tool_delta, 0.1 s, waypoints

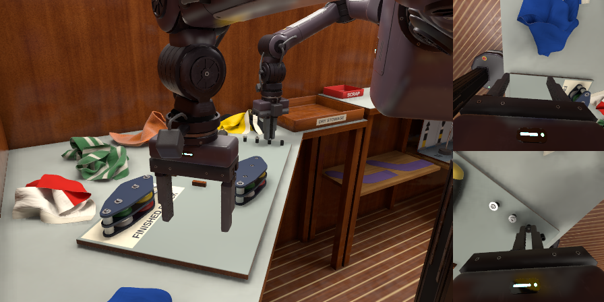R 143 370 1069, 0 100 0, 90 0 43, 11. L -43 269 421, 0 100 0, -96 0 28, 79. Base. Camera 416, 0 37 93, 100 0 0

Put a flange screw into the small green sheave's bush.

R500500499500500500489 L500500500501501501500 B500500500
